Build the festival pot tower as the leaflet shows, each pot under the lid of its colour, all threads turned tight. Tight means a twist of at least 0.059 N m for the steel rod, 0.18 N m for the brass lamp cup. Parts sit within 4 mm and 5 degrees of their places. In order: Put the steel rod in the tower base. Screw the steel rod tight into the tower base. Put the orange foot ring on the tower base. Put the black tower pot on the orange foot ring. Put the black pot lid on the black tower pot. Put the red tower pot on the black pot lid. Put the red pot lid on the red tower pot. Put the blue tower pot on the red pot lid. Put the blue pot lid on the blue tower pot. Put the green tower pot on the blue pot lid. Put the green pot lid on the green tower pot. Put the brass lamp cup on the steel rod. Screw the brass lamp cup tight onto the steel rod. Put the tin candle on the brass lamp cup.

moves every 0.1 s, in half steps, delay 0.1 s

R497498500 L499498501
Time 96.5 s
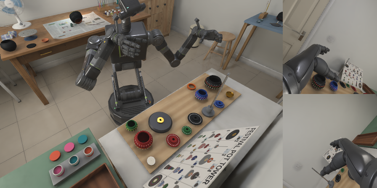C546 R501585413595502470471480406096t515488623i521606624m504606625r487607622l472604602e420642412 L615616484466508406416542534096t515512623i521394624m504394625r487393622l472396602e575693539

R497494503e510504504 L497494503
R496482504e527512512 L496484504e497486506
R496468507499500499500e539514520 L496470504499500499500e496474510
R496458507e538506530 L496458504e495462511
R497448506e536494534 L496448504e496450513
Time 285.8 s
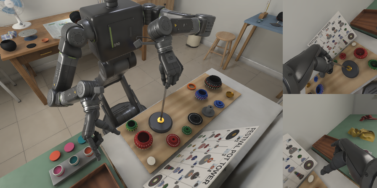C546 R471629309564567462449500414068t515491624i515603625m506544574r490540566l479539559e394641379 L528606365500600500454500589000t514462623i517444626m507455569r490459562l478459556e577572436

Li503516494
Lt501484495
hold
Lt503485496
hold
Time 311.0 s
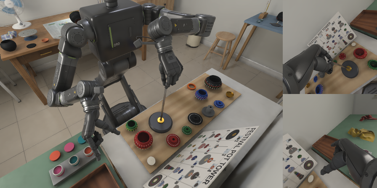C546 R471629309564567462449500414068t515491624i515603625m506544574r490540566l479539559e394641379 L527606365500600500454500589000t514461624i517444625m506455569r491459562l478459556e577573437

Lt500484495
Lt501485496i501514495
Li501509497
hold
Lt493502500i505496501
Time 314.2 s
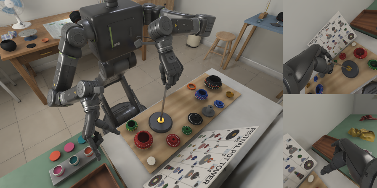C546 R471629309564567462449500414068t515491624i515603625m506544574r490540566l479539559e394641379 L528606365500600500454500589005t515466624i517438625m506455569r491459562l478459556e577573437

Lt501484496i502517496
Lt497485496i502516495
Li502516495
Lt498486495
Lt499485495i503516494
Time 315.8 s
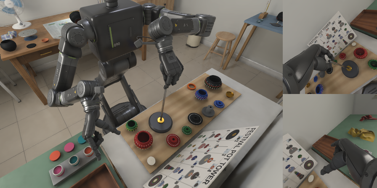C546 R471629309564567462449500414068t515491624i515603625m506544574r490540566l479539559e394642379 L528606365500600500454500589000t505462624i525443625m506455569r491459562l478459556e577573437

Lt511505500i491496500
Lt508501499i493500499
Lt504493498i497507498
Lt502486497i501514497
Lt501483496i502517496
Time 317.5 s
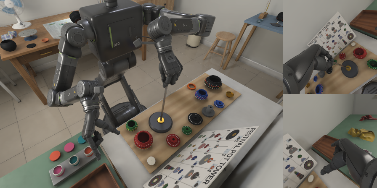C546 R471629310564567462449500414068t515491624i515603625m506544574r490540566l479539559e394642379 L527606365500600500454500589000t512460624i522450624m506455569r491459562l478459556e577573437

Lt498504500i501493501
Lt506506500i495494501
Lt510506500i491495500
Lt509502500i492498500
Lt506497499i496504499
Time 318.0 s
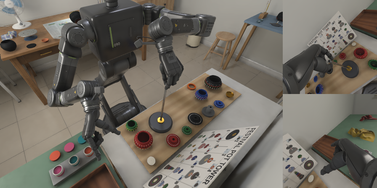C546 R471629309564567462449500414068t515491624i515603625m506544574r490540566l479539559e394641379 L528606365500600500454500589003t511466624i521440626m506455569r491459562l478459556e577573437

Lt503489497i500511497
Lt502484496i502516496
Lt498485496i502516495
hold
Lt498486495i502515494
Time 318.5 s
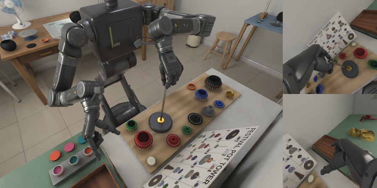C546 R471629309564567462449500414068t515491624i515603625m506544574r490540566l479539559e394641379 L528606365500600500454500589000t516462624i517443626m506455569r491459562l478459556e577573437

Lt499485495
Li503515494
Lt500484495
Li503515495
Lt500484496
Lt501487496
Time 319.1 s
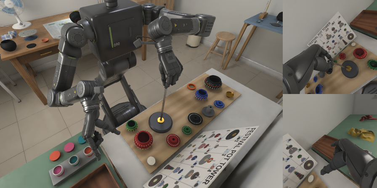C546 R471629310564567462449500414068t515491624i515603625m506544574r490540566l479539559e394641379 L527606365500600500454500589000t514458623i519448624m506455569r491459562l478459556e577573437

Lt494501500i503496501
Lt491503500i505495501
Lt491503500i506494501
Lt496503499i503494501
Lt503505499i497494500
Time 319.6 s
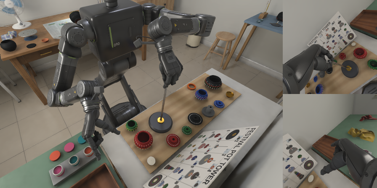C546 R471629310564567462449500414068t515491624i515603625m506544574r490540566l479539559e394642379 L528606365500600500454500589000t506461624i525446625m506455569r491459562l478459556e577573437

Lt508506500i492494500
Lt510505500i491496500
Lt507500500i494501500
Lt504492498i498509498
Lt502484496i501515496
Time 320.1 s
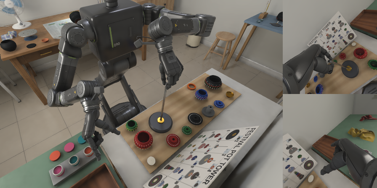C546 R471629309564567462449500414068t515491624i515603625m506544574r490540566l479539559e394641379 L528606365500600500454500589005t515467624i517439625m506455569r491459562l478459556e577573437

Lt501484496i502516496
Lt498486496i503516495
hold
Lt498485495
hold
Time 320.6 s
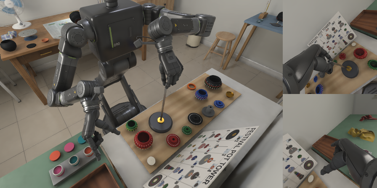C546 R471629309564567462449500414068t515491624i515603625m506544574r490540566l479539559e394641379 L528606365500600500454500589000t515462624i517444626m506455569r491459562l478459556e577573437

Lt500484495i502515494
Li503515494
Li503515495
Lt501485496
hold
Lt493501500i503495501
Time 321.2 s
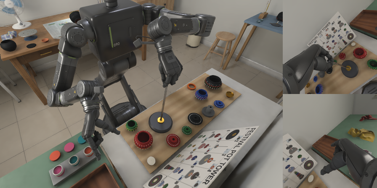C546 R471629310564567462449500414068t515491624i515603625m506544574r490540566l479539559e394642379 L527606365500600500454500589000t514458624i522451624m506455569r491459562l478459556e577573437

Lt490503499i505493501
Lt491504499i504493501
Lt498504500i499493501
Lt506506500i493494500
Lt510505500i490495500
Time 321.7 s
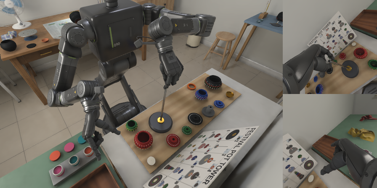C546 R471629309564567462449500414068t515491624i515603625m506544574r490540566l479539559e394641379 L528606365500600500454500589000t506463624i525442625m506455569r491459562l478459556e577573437

Lt509502500i492498500
Lt506495499i497505499
Lt503487497i501513497
Lt501483495i502517495
Lt498486496i503516495
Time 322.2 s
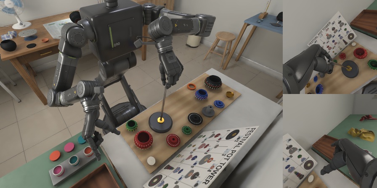C546 R471629309564567462449500414068t515491624i515603625m506544574r490540566l479539559e394641379 L528606365500600500454500589000t516463623i516442625m506455569r491459562l478459556e577573437

hold
Lt498486495
Lt499485495i502515494
Lt500485495
Lt501484495
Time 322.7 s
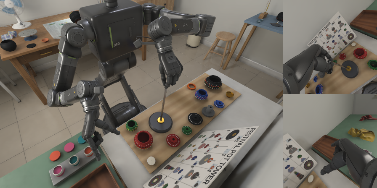C546 R471629309564567462449500414068t515491624i515603625m506544574r490540566l479539559e394641379 L527606365500600500454500589000t514461624i518445625m506455569r491459562l478459556e577573437

Lt501487496i501508497
hold
Lt502487496i501508497
Lt494501500i504496501
Lt492503500i506494501
Lt491503500i505494501
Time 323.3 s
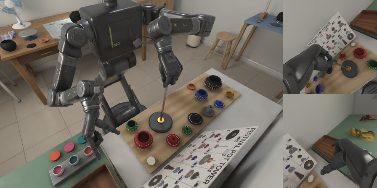C546 R471629310564567462449500414068t515491624i515603625m506544574r490540566l479539559e394642379 L527606365500600500454500589000t513458624i521450624m506455569r491459562l478459556e577573437

Lt497503499i502494501
Lt504505500i496494501
Lt509506500i491494500
Lt510504500i491496500
Lt507498499i495502499
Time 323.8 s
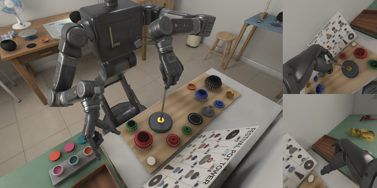C546 R471629309564567462449500414068t515491624i515603625m506544574r490540566l479539559e394641379 L528606365500600500454500589003t510465624i521440625m506455569r491459562l478459556e577573437

Lt503490498i499510498
Lt501484496i502517496
Lt497485496i502516495
Lt498486496i503516495
hold
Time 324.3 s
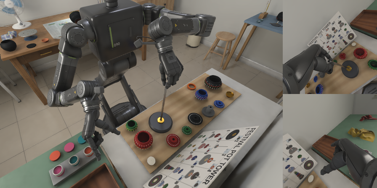C546 R471629309564567462449500414068t515491624i515603625m506544574r490540566l479539559e394641379 L528606365500600500454500589000t516462624i516443625m506455569r491459562l478459556e577573437

Lt499486495
Lt500485495
hold
Lt501487496i501508497
Lt502487496
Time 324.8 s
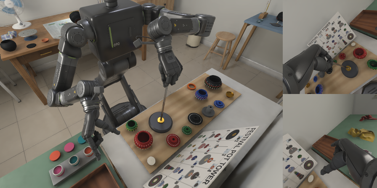C546 R471629310564567462449500414068t515491624i515603625m506544574r490540566l479539559e394642379 L527606365500600500454500589000t513458624i520450624m506455569r491459562l478459556e577573437

Li501508497
Lt504491498i501505498
Lt499495499i502501499
Lt493501500i505496501
Lt489503499i505494501
Lt492504499i503493501
Lt500505499i498493500
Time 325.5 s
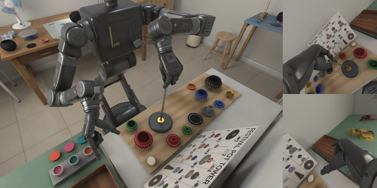C546 R471629310564567462449500414068t515491624i515603625m506544574r490540566l479539559e394642379 L528606365500600500454500589000t506461624i525446625m506455569r491459562l478459556e577573437

Lt507506500i493494500
Lt509504500i491496500
Lt499499500i501501500
Lt500500501i499500500m500501503r500500502l500500501
Lt502501501i497500501m500501504r500501503l500500502
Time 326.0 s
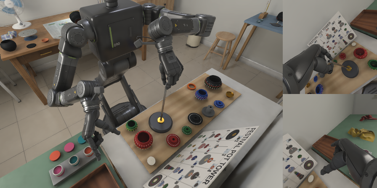C546 R471629309564567462449500414068t515491624i515603625m506544574r490540566l479539559e394641379 L528606365500600500454500589003t511466624i520440625m506455570r491459562l478459556e577573437

Lt505503500i494498500m500501504
Lt504508500i497493500r499500503l501502503
Lt501508500i498493500
Li499494500
hold
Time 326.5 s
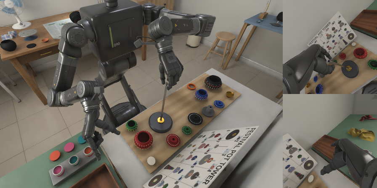C546 R471629309564567462449500414068t515491624i515603625m506544574r490540566l479539559e394641379 L528606365500600500454500589014t515473624i515433626m506456574r490460566l479461560e577573437

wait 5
L501498501501500499500
hold
hold
hold
Lt500494500i500505500
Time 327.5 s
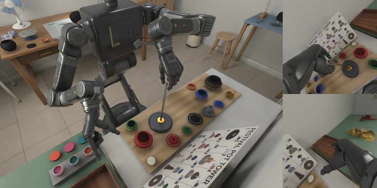C546 R471629309564567462449500414068t515491624i515603625m506544574r490540566l479539559e394641379 L528606365500600501454500589016t515475624i515432625m506456574r490460566l479461560e577572436

hold
Lt500494500i500505500
Lt500495500i500506500
Lt500496500i501505500
Lt500495500i501506500
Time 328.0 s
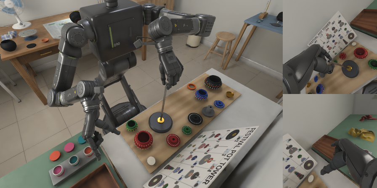C546 R471629309564567462449500414068t515491624i515603625m506544574r490540566l479539559e394641379 L528606365500600501454500589005t515467625i515439626m506456574r490460566l479461560e577572436

Lt500495500i501506500
Lt500495500i500506500
Lt500499499i500503499
Lt501494498i501507497m500500499r500500499l500500499
Lt501489496i502512495m500500497r500500497l500500497
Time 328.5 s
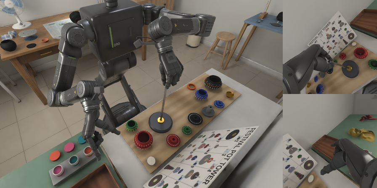C546 R471629309564567462449500414068t515491624i515603625m506544574r490540566l479539559e394641379 L528606365500600501454500589000t515464625i516443626m506456574r490460566l479461560e577572436

Lt501486496i502514495l501500497
Li502513495m500500497r500500497
Lm500500497r500500497l501499497
L502498504m500500497
Lt501490496i502512496m500500497r500500497
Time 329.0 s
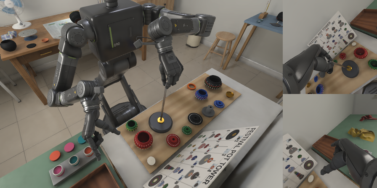C546 R471629309564567462449500414068t515491624i515603625m506544574r490540566l479539559e394641379 L528606365500600501454500589000t515463625i516444626m506456570r490460562l479461556e577573436

Lt500494498i501508498m500500497r500500497l500500498
Lt500495498i501506498m500500497
Lr500499498l500499499
Li501507497
Lr500498499
Lt500493498
Li501508498
Ll500500499
Lm500500499
Li502509497r500499499
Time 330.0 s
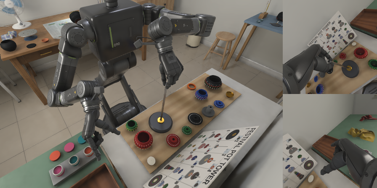C546 R471629309564567462449500414068t515491624i515603625m506544574r490540566l479539559e394641379 L528606365500600501454500589000t515463624i516443626m507456565r490458558l478459552e577573436

Lt501492498
Lm500499499l500499499
Li501509497r500500499
Lt502488496i502512496m500500501r500500501l500500501
Lt500500499i501500499m500501502
Lt499505500i500495500m500501503r500501503l501501503
Lt499505500m500500503
Lt501504500i499497500m500500503r500501503l501501502
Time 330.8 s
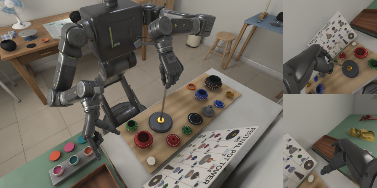C546 R471629309564567462449500414068t515491624i515603625m506544574r490540566l479539559e394641379 L528606365500600501454500589002t515465624i517441626m507456567r490458559l478459554e577573436

Li498499500r500500502
Lt502500500m500500502l500500502
Lt501497500i499503500r500500501
Lt501490498i502510498m500500502r500500501l500500501
Lt501484496i503516496r500500501
Lt497485496i503517495l500500501
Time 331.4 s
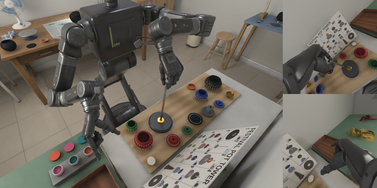C546 R471629309564567462449500414068t515491624i515603625m506544574r490540566l479539559e394641379 L528606365500600501454500589000t517463624i516442625m507456570r490458562l478460556e577573436

Lr500500501
Lt497486496
Li502515494
Lt499485495
Lt500485495i503515494m500500501
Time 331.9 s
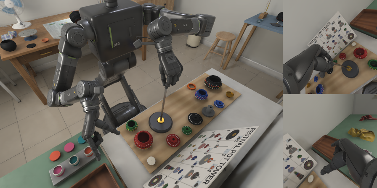C546 R471629309564567462449500414068t515491624i515603625m506544574r490540566l479539559e394641379 L527606365500600501454500589000t515462624i517445626m507456571r490458563l478460557e577572436

Lt500484496i503515495
hold
hold
Lt494500500i502496501
Lt492502500i504495501
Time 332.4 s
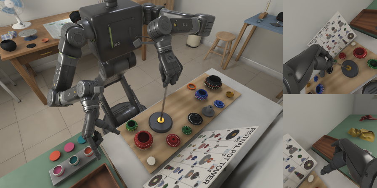C546 R471629310564567462449500414068t515491624i515603625m506544574r490540566l479539559e394641379 L527606365500600501454500589000t514458625i522451624m507456572r490458563l478460557e577572436

Lt490503499i506494501
Lt494502499i503494501
Lt501505500i498494501
Lt508506500i492494500
Lt512505500i490495500
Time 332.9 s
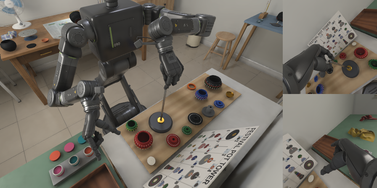C546 R471629309564567462449500414068t515491624i515603625m506544574r490540566l479539559e394642379 L528606365500600501454500589000t506464624i525442626m507456572r490458563l478460557e577573436

Lt509501500i492499500
Lt505494499i497506499r500500501
Lt502487497i501514497
Lt501483495i503517495
Lt497486496
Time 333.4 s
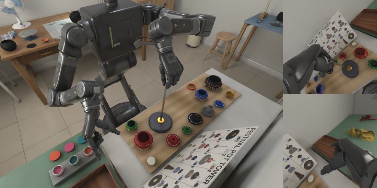C546 R471629309564567462449500414068t515491624i515603625m506544574r490540566l479539559e394641379 L528606365500600501454500589000t517463624i516443626m507456572r490458564l478460557e577573436

Li502515495
Lt498486495i502515494
Lt499485495i502515494
Li503515494
Lt500484496
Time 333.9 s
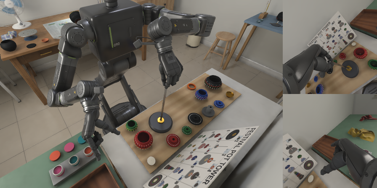C546 R471629309564567462449500414068t515491624i515603625m506544574r490540566l479539559e394641379 L527606365500600501454500589000t515461624i518445626m507456572r490458564l478460557e577573436

Li502514495
Lt502487497
Li500509497
Lt493501500i503496502
Lt490503499i505494501
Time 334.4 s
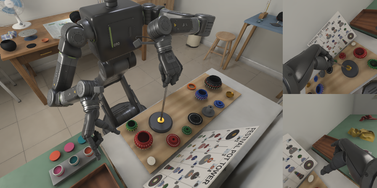C546 R471629310564567462449500414068t515491624i515603625m506544574r490540566l479539559e394641379 L527606365500600501454500589000t514458625i522451625m507456572r490458564l478460557e577572436

Lt490503499i505494501
Lt497504499i501493500
Lt505506500i495493500
Lt510506500i490494500
Lt511504500i491496500
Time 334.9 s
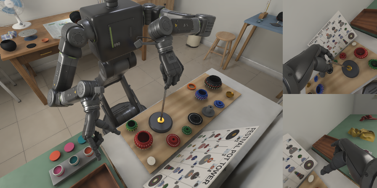C546 R471629309564567462449500414068t515491624i515603625m506544574r490540566l479539559e394641379 L528606365500600501454500589002t508465624i523441625m507456572r490458564l478460557e577573436

Lt507498499i495503499
Lt503489498i499511498
Lt501483496i502517496
Lt497485497i502516496
Lt497487496i503515495
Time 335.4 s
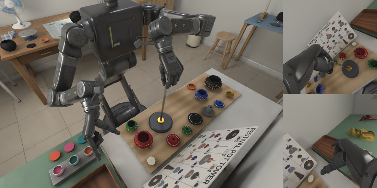C546 R471629309564567462449500414068t515491624i515603625m506544574r490540566l479539559e394641379 L528606365500600501454500589000t517462624i516443626m507456572r490458564l478460557e577572436

Lt498486495i503515494
Li503516494
Lt499485495
Li503515495
Lt500484496
hold
